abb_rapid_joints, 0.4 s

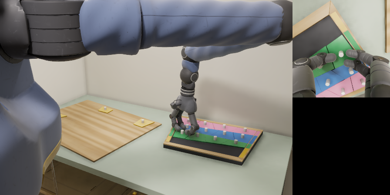R joints 91 69 -111 103 -68 -3 87, 660 -536 28, 2 5 -100, 80 59 5, 22, tips 0 -25 159, 15 22 161, -15 18 159. Torso joints 761. Base. Camera -517 -470 600, 94 8 -33, 8 -100 0
MoveAbsJ [91.1,69.4,-111.2,103.4,-67.5,-3.0,86.5], vmax, fine, tool0;
g_MoveTo 22.4;
Set_thumb [0.0,-25.2,158.7];
Set_index [15.2,21.6,160.6];
Set_middle [-15.2,17.8,159.1];
Set_torso [761.1];
Set_base [0.0,0.0,0.0];

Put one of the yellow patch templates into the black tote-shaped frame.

MoveAbsJ [94.2,65.9,-111.7,103.8,-69.9,-1.2,90.2], vmax, fine, tool0;
g_MoveTo 24.5;
Set_thumb [0.0,-24.2,158.7];
Set_index [15.2,23.5,160.6];
Set_middle [-15.2,22.4,160.4];
Set_torso [756.5];
Set_base [0.1,0.1,0.0];
